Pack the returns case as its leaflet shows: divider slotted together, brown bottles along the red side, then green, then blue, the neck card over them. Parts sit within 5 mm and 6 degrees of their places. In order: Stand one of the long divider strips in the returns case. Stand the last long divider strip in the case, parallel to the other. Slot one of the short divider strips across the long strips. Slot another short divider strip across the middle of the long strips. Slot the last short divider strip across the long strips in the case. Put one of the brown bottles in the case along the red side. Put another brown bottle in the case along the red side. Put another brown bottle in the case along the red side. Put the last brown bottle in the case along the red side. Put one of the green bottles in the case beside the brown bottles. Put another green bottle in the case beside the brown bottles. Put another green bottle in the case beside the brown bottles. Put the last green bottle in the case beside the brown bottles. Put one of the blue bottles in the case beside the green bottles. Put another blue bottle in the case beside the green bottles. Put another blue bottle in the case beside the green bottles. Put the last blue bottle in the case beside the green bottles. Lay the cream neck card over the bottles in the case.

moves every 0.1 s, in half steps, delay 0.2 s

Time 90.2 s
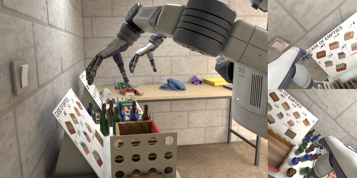C511 R510530544500600500401500487096t515488623i521606624m504606625r487607622l472604602e614490565 L478526443500600500599500513096t515512623i521394624m504394625r487393622l472396602e533490369

hold
R500496500 L500496500
R500486500e500486500 L500486500e500486500
R500470500e500470500 L500470500e500470500
R500456500e500458500 L500456500e500458500
R500446500e500456500 L502448499e501452502
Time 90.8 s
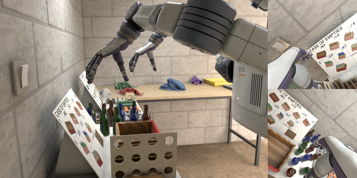C511 R510527544500600500401500487096t515488623i521606624m504606625r487607622l472604602e614487565 L477523443500600500599500513096t515512623i521394624m504394625r487393622l472396602e533487369

R500448500e500456500 L500448500e501452502
R500454500e500456500 L500452500e501454502
R500460500e500458500 L500458500e500458500
R500460500e500458500 L500460500e500458500
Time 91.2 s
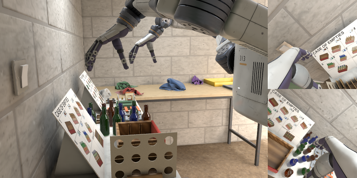C511 R510516544500600500401500487096t515488623i521606624m504606625r487607622l472604602e614478565 L477513443500600500599500513096t515512623i521394624m504394625r487393622l472396602e534478370

R500458500e500458500 L500460500e500458500
R500460500e500458500 L500460500e500458500
R500460500e500458500 L500458500e500460500
R500460500e500458500 L500460500e500460500
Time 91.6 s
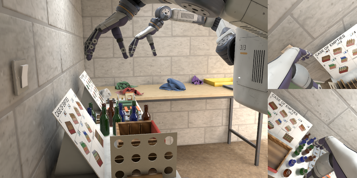C511 R510507544500600500401500487096t515488623i521606624m504606625r487607622l472604602e614469565 L477504443500600500599500513096t515512623i521394624m504394625r487393622l472396602e534469370

R500460500e500458500 L500460500e500460500
R500464500e501460502 L500464500e499462498
R500472500e501462502 L500472500e497466497
R500486500e500476500 L500488500
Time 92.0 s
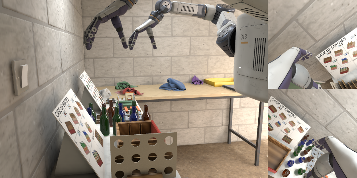C511 R510499544500600500401500487096t515488623i521606624m504606625r487607622l472604602e614460565 L477496443500600500599500513096t515512623i521394624m504394625r487393622l472396602e533461370

hold
hold
hold
hold
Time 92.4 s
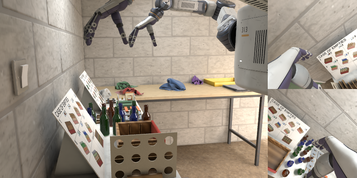C511 R510498544500600500401500487096t515488623i521606624m504606625r487607622l472604602e614457565 L477495443500600500599500513096t515512623i521394624m504394625r487393622l472396602e533459369

hold
Rm500499500
Ri498500500m500488501r500494501l500499500
Ri496500500m500457488r500467498l502482507
Ri495500500m502442464r502439474l505451500
Rm502457455r502445453l507438474
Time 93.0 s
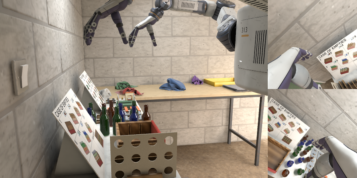C511 R510498544500600500401500487096t515488623i520606624m504598626r487602622l472603603e614457565 L477495443500600500599500513096t515512623i521394624m504394625r487393622l472396602e533458369

Ri498500500m502481466r504471452l505457454
Rr502493474l503486462
Rm500498493r500499492l501500481
Rm500500495r500500495l501501493
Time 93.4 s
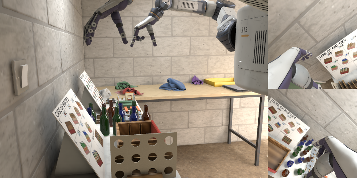C511 R510498544500600500401500487072t515488623i516605624m506544580r490540574l478538571e614457565 L477494443500600500599500513096t515512623i521394624m504394625r487393622l472396602e533458369

R500500497t500510501i500490501m500500497r500501495 L505500493
R500500490t500512501i500489501 L514504479
R500500484t500514501i500487501 L526508453
R501500479t500512500i500487500 L543514419
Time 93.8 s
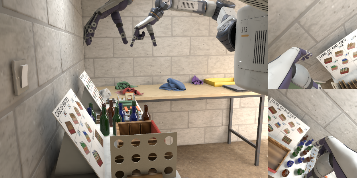C511 R510498544500600500401500488063t515493624i515599625m506543574r490540567l479539560e614457565 L478495442500600500599500513096t515512623i521394624m504394625r487393622l472396602e533458367

R500498474t500513500i500487500 L557518395
R501498469t500513500i500488500 L564520385
R500498462t500512500i500488500 L565520383
R499500457t500510500i500488500 L565520383
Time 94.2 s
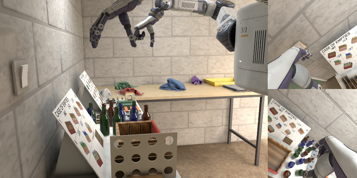C511 R510498541500600500401500487041t515508624i515584625m506543574r490540566l479539560e614457565 L486497429499600500599501513096t515512623i521394624m504394625r487393622l472396602e536459352

R498502453t500509500i500488500 L567520385
R498502450t500509500i500488500 L565522383
R500500449t500510500i500490500 L565522383
R499498447t500510500i500495500 L565520383
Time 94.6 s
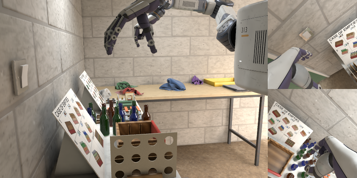C511 R510498531500600500401500488018t515522625i516568626m506543574r490540566l479539560e610454564 L501502402499600500599501513096t515512623i521394624m504394625r487393622l472396602e552465322

R500500446t500502499i500496499e480476491 L567520385
R500500446t501510497i502487496m500500498r500500498l500500498 L567522385
R499500447t500503499i500497499m500501500r499500500l500499500 L565522386
R499500447t501510498i501493498m500500498r500500498l500500499 L564520385
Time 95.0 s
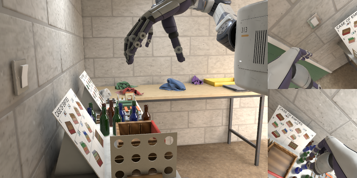C511 R510498520500600500401500488005t515531624i516559625m506543574r490540566l479539560e606450563 L515506378499600500599501513096t515512623i521394624m504394625r487393622l472396602e575474302

R498500450t501513496i502490496m500500497r500500497l500500497 L565520383
R500500452t499497502i499506502m500500501r500500501l500500501 L565520383
R499500454l500500502 L565520386
R500500459t499494502m500500502r500500502l500500502 L567522385
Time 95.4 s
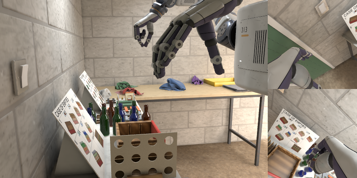C511 R509498509500600500401500488000t516540622i517551623m506544571r490540563l479539557e601444560 L528511354500600500599500513096t515512623i521394624m504394625r487393622l472396602e607485292

R498500466m500500501r500500501 L565522386e652554524
R498500476 L562518389e627554534
R498500481 L552516405
R499500483 L539514430
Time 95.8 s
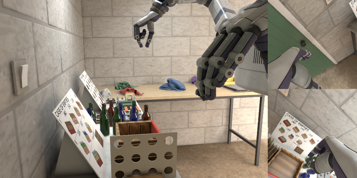C511 R509498501500600500401500488003t515534624i516559625m506544574r490540566l478539559e597440556 L542515330500600500599500513096t515512623i521394624m504394625r487393622l472396602e637496296

R499502486 L523508461
L509502485
L502500496
hold
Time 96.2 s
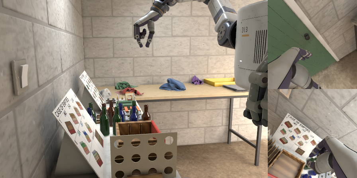C511 R509498498500600500401500488003t515534624i516559625m506544575r490540566l478539559e596437555 L549517317500600500599500513096t515512623i521394624m504394625r487393622l472396602e647500300

L500500500
hold
B500494500
B500482500
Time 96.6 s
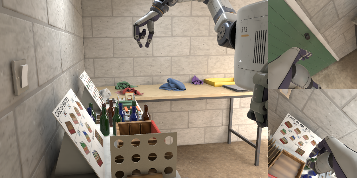C511 R509498498500600500401500487003t515534624i516559625m506544575r490540566l478539559e596437555 L549517317500600500599500513096t515512623i521394624m504394625r487393622l472396602e647500300

B500468500
B500456500
B500446500
B500440500
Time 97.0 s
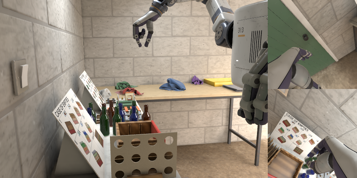C511 R508497508500600500401500488003t515534624i516559625m506544575r490540566l478539559e594437567 L547518328500600501599500513096t515512623i521394624m504394625r487393622l472396602e646500312

B500436501
B500437501
B500442500
B500449500
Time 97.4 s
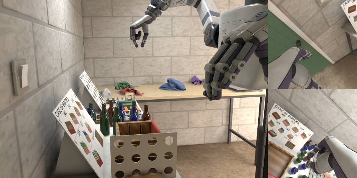C511 R504498536500600500401500487003t515534624i516559625m506544575r490540566l478539559e591437593 L544517355500600500599500513096t515512623i521394624m504394625r487393622l472396602e643500338

B500460500
B500472500
B500486500
hold
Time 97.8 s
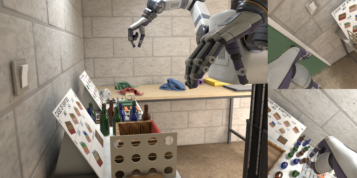C511 R502498554500600499401500487003t515534624i516559625m506544575r490540566l478539559e589438608 L542517373500600499599500513096t515512623i521394624m504394625r487393622l472396602e641500354

hold
hold
hold
hold
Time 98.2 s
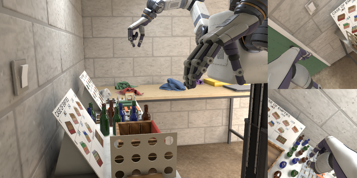C511 R502497553500600500401500487003t515534624i516559625m506544575r490540566l478539559e589438612 L542518373500600500599500513096t515512623i521394624m504394625r487393622l472396602e640500357

hold
hold
hold
hold
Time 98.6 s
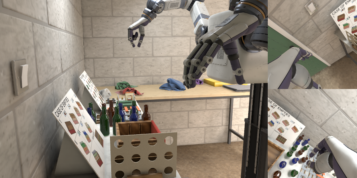C511 R502498555500600500401500487003t515534624i516559625m506544575r490540566l478539559e588437612 L542517374500600500599500513096t515512623i521394624m504394625r487393622l472396602e640500357

hold
hold
R500500503
R499502506
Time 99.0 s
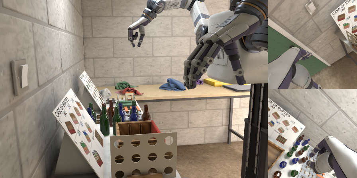C511 R502498554500600500401500487003t515534624i516559625m506544575r490540566l478539559e588437612 L542517374500600500599500513096t515512623i521394624m504394625r487393622l472396602e640500357

R498502510497498500500
R495504517494498499500e503534526
R495508522493498501500e501546533
R494512525492496499500e500554536
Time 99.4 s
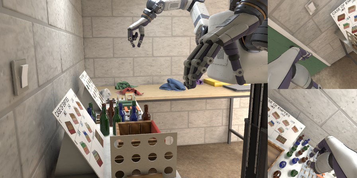C511 R501498556500600498401500486003t515534624i516559625m506544575r490540566l478539559e589441614 L542518374500600500599500513096t515512623i521394624m504394625r487393622l472396602e640500357

R493516523490494500500e499562537
R492522522489492499500e494572538
R491528518489490499500e489580537
R489534512489486499500e482588535
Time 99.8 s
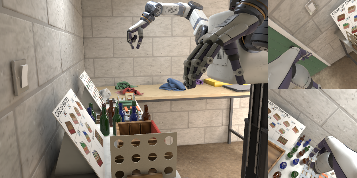C511 R500501561501600491402499483003t515534624i516559625m506544575r490540566l478539559e588454622 L542517374500600500599500513096t515512623i521394624m504394625r487393622l472396602e640500357

R487542503489482499500e474598531
R484548493488478497500e460606524
R484550480488474497500e453604515
R483550463490470498500e444606507
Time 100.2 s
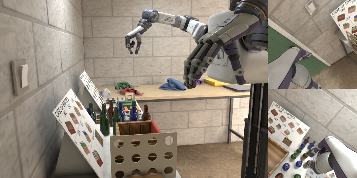C511 R498510561504598482404498471003t515534624i516559625m506544575r490540566l478539559e583474629 L542517374500600500599500513096t515512623i521394624m504394625r487393622l472396602e640500357

R483552447492466499500e431608497
R483550434493462501500e423600484
R483546419494458502500e416590472
R486540406497454505500e410582462
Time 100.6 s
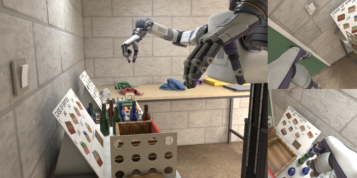C511 R494520551510597477414497449003t515534624i516559625m506544575r490540566l478539559e570495628 L542517374500600500599500513096t515512623i521394624m504394625r487393622l472396602e640499357

R491534399498454507500e410572452
R497528394499452508500e408558443
R502522391502450509500e409548437
R508516391503450510500e412538432
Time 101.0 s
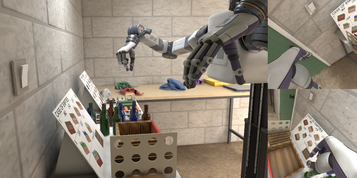C511 R492528531513597479436492424003t515534624i516559625m506544575r490540566l478539559e551511619 L542518374500600500599500513096t515512623i521394624m504394625r487393622l472396602e640500357

R513512395504452512500e418524430
R516508402506456513500e428514432
R518504411507458515500e435510432
R520502420506462513500e443504435
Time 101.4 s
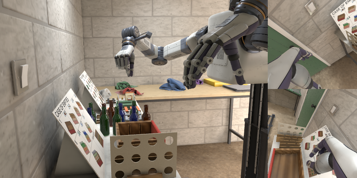C511 R494530510511599487466492406003t515534624i516559625m506544575r490540566l478539559e534516604 L542517374500600500599500513096t515512623i521394624m504394625r487393622l472396602e640500357

R521502430506466513500e452500441
R519502441506470511500e459496446
R516502453505476509500e469496458
R512500464503482507500e477494468
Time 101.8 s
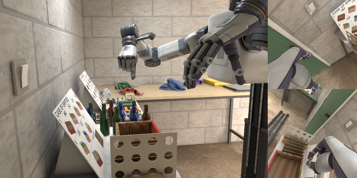C511 R498531495504600494492494400003t515534624i516559625m506544575r490540566l478539559e523516591 L542517374500600500599500513096t515512623i521394624m504394625r487393622l472396602e640499357

R510498477502488506500
R506500488
R502500496501498502500
hold
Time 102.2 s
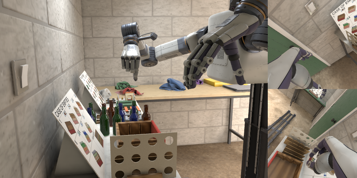C511 R500531489501600496502496400003t515534624i516559625m506544575r490540566l478539559e520516587 L542517374500600500599500513096t515512623i521394624m504394625r487393622l472396602e640500357

hold
hold
R500514484
R501530466
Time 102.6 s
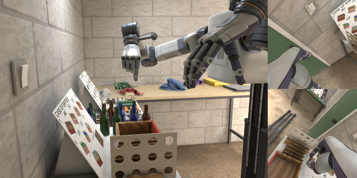C511 R500531489500600497502497400003t515534624i516559625m506544575r490540566l478539559e519515586 L542517374500600500599500513096t515512623i521394624m504394625r487393622l472396602e640500357

R501554438
R499572416
R502584403
R501588399
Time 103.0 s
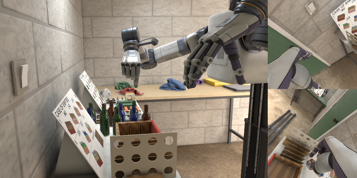C511 R500541478501600497502497400003t515534624i516559625m506544575r490540566l478539559e517521577 L542517374500600500599500513096t515512623i521394624m504394625r487393622l472396602e640500357

R502588401497500500500
R502592403
R502596416
R500600433
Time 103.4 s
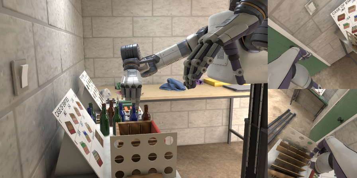C511 R501559458501600497502496400003t515534624i516559625m506544575r490540566l478539559e516530561 L542517374500600500599500513096t515512623i521394624m504394625r487393622l472396602e640500357

R501602456
R501600476e521536478
R501584492
R499560498
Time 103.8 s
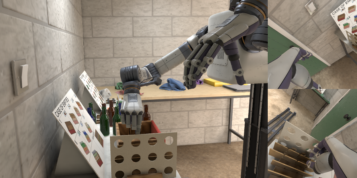C511 R501580447501600497503497400003t515534624i516559625m506544575r490540566l478539559e519538551 L542518374500600500599500513096t515512623i521394624m504394625r487393622l472396602e640500357

R500532500
hold
hold
hold
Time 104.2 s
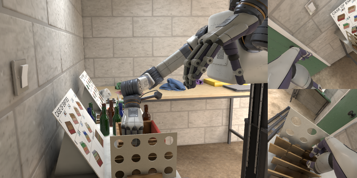C511 R501588447501600496502496400003t515534624i516559625m506544575r490540566l478539559e522541551 L542517374500600500599500513096t515512623i521394624m504394625r487393622l472396602e640500357

R498514501
R498526501501502502500
R500534500
R499530498500500500500t500506500i500495500
R500522500
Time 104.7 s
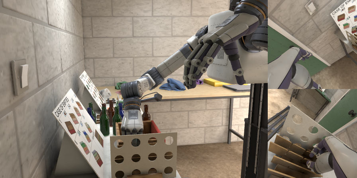C511 R501591447500600497502497400003t515534624i516559625m506544575r490540566l478539559e523543551 L542517374500600500599500513096t515512623i521394624m504394625r487393622l472396602e640500357

Rt500506500i501495500
R500502500t500505500i501495500
Rt500503499i500497499
Rt501507497i501491496m500500498r500500498l501500499
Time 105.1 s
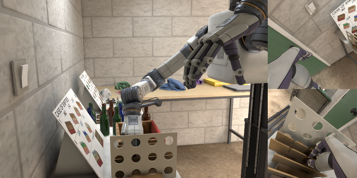C511 R501595447501600496502496400000t515539625i516555626m506544575r490540566l478539559e523544550 L542517374500600500599500513096t515512623i521394624m504394625r487393622l472396602e640500357

Rt501512495i502486494m500500497r500500497l501500497
Rt502514494m500500497r500500497
R500490500t502515495i503487495m500500497r500500497l501500497
R500470500m500500497r500500497
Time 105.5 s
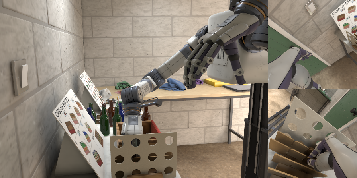C511 R501595447501600496502496400000t515540624i516553625m506544573r490540565l479539558e523544550 L542517374500600500599500513096t515512623i521394624m504394625r487393622l472396602e640500357

R500444500i502486494m500500497r500500497l500500498
R500422500t501513495i501485494m500500497r500500497l500500498
R501408504
R499406511500502500500m500500497r500501497l500501498
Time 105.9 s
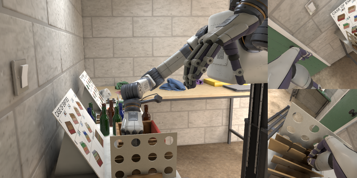C511 R501589447500600496502496400000t516541624i518554626m506544569r490540561l479539555e522542551 L542517374500600500599500513096t515512623i521394624m504394625r487393622l472396602e640500357

R497426528500516500500
R495458548500538500500m500500497l500501498
R496484565498554501500
R493496575498560501500t502513495m500501498r499501499l500501499
